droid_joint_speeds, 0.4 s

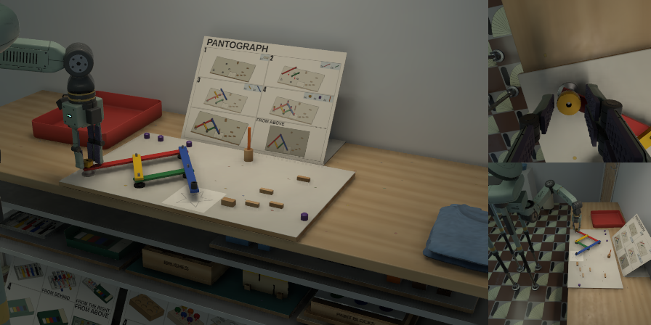R joints -64 108 89 121 74 81 -131, 635 9 58, 0 0 -100, 96 -26 0, 37. Torso joints 574. Base. Camera -768 -976 753, 85 35 -39, 38 -92 0

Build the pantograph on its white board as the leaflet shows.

[0.00, 0.13, 0.08, 0.00, -0.09, -0.13, -1.07, 0.85, 0.000, 0.000, 0.000, 0.000]
